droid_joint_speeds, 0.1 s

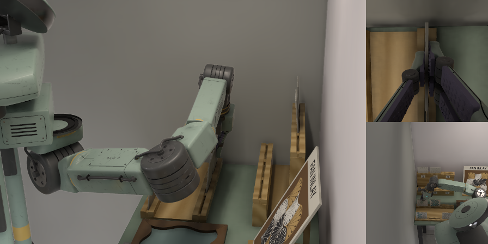R joints 55 102 -70 118 -64 78 -2, 640 141 75, 6 40 -91, 93 -35 -9, 2. Torso joints 618. Base. Camera 307 -1325 733, 15 92 -36, 98 -17 -3

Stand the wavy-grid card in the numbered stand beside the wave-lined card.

[-0.02, 0.07, 0.10, -0.10, 0.11, 0.08, -0.01, 1.00, 0.000, 0.000, 0.000, 0.00]
